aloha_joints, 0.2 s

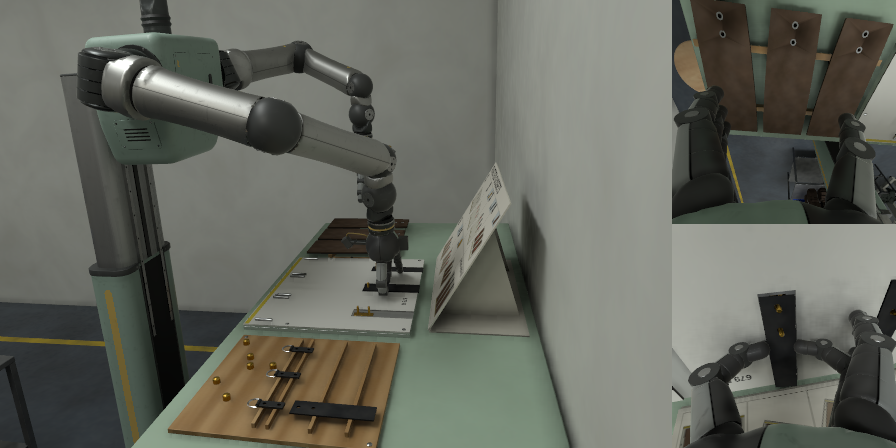R joints 75 12 -103 71 -62 -5 59, 556 -16 10, 1 14 -99, 2 99 14, 25, tips 0 -24 130, 23 78 145, 0 18 131, -23 86 142. L joints 112 67 -129 111 -70 1 -138, 444 399 145, -1 -1 -100, 1 -100 1, 126, tips 0 76 145, 23 -74 147, 0 -74 147, -23 -74 147. Torso joints 859. Base. Camera 718 -1165 505, -22 94 -28, 98 21 -6
[1.955, 1.174, -2.256, 1.946, -1.216, 0.026, -2.410, 1.00, 0.000, 0.076, 0.145, 0.023, -0.074, 0.147, 0.000, -0.074, 0.147, -0.023, -0.074, 0.147, 1.311, 0.214, -1.802, 1.235, -1.090, -0.089, 1.025, 0.20, 0.000, -0.024, 0.130, 0.023, 0.078, 0.145, 0.000, 0.018, 0.131, -0.023, 0.086, 0.142, 0.859, 0.000, 0.000, 0.000]

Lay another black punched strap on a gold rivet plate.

[1.955, 1.173, -2.256, 1.946, -1.216, 0.026, -2.410, 1.00, 0.000, 0.076, 0.145, 0.023, -0.074, 0.147, 0.000, -0.074, 0.147, -0.023, -0.074, 0.147, 1.311, 0.214, -1.802, 1.235, -1.089, -0.089, 1.025, 0.08, 0.000, -0.021, 0.129, 0.023, 0.079, 0.145, 0.000, 0.013, 0.129, -0.023, 0.087, 0.141, 0.859, 0.000, 0.000, 0.000]
